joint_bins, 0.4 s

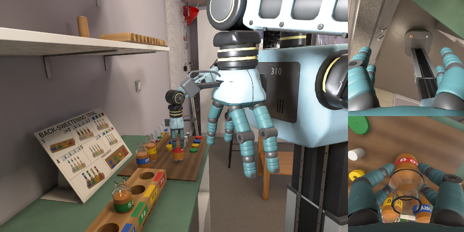R joints 81 115 -104 130 -102 70 118, 263 -442 97, 0 0 -100, 19 98 0, 36, tips 19 -25 130, 19 27 131, -19 27 131, -19 -26 131. L joints 113 64 -86 131 -66 101 -20, 331 199 331, 0 0 -100, 0 -100 0, 112, tips 19 66 131, 19 -66 131, -19 -66 131, -19 66 131. Torso joints 832. Base. Camera 517 514 485, -24 -94 -25, -96 26 -6

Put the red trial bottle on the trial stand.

138 85 154 129 145 159 169 47 128 128 128 128 128 128 128 128 128 128 128 128 128 128 128 127 128 128 128 255 128 128 128 128 128 128 128 128 128 128 128 128 128 128 128 128
